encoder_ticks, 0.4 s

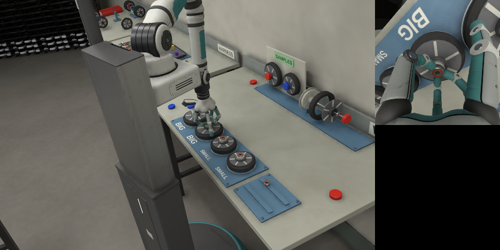R joints -26 64 125 1 -9 38, 341 136 60, 0 0 -100, 97 -23 0, 21, tips 0 -19 133, 93 -30 143, 12 15 133, -11 15 133, -93 -30 143. Torso joints 932. Base. Camera -506 -1010 957, 46 72 -53, 77 -61 -17
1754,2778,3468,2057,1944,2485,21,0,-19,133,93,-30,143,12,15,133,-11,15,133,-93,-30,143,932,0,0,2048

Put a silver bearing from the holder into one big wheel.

1755,2784,3464,2057,1943,2485,23,0,-19,133,94,-30,142,12,16,133,-12,16,132,-93,-30,144,932,0,0,2048
